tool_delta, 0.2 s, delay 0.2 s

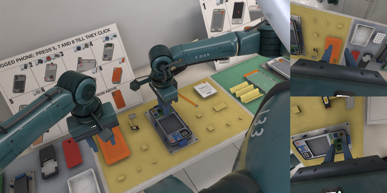R -7 562 498, -2 100 2, -42 -2 91, 25. L -177 491 326, 0 100 0, -92 0 -39, 39. Base. Camera 1422, -9 70 70, 99 13 0

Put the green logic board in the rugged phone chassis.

R499499501500500500499 L500500500 B500500500
